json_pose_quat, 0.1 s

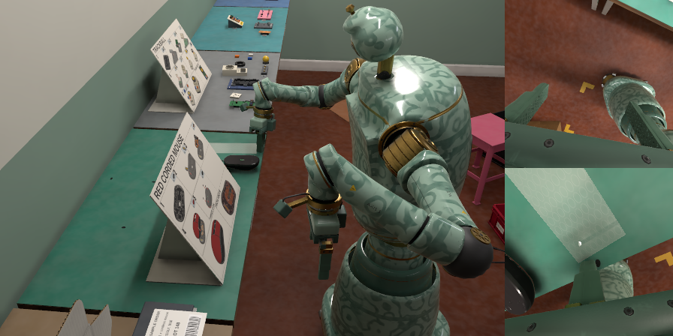R 422 -311 13, 8 15 -99, -45 -87 -17, 0. L 339 442 196, 0 0 -100, 0 -100 0, 110. Base. Camera 502 1223 903, -3 -85 -53, -100 4 -1
{"right": {"position": [0.422, -0.311, 0.013], "rotation": [0.083, -0.968, 0.237, -0.024], "gripper": 0.000}, "left": {"position": [0.339, 0.442, 0.196], "rotation": [0.001, 1.000, 0.000, 0.001], "gripper": 0.110}, "base": [0.000, 0.000, 0.000]}

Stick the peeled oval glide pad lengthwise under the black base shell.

{"right": {"position": [0.417, -0.323, 0.010], "rotation": [0.076, -0.970, 0.230, -0.022]}, "left": {"position": [0.339, 0.441, 0.197], "rotation": [0.000, 1.000, 0.000, 0.001]}}
